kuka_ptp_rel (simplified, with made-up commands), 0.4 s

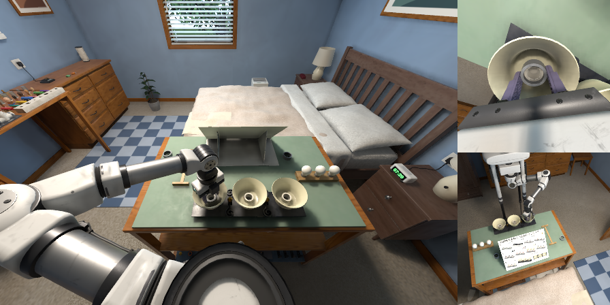R joints -79 103 100 136 87 74 -97, 565 72 100, 0 0 -100, 65 -76 0, 48. Torso joints 664. Base. Head 0 45. Camera 251 0 658, 71 0 -71, 0 -100 0

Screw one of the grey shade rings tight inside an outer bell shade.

PTP_REL {A1 -0.35, A2 -1.47, A3 -0.58, A4 -0.01, A5 0.58, A6 1.24, A7 47.93}
GRIP(38.2)
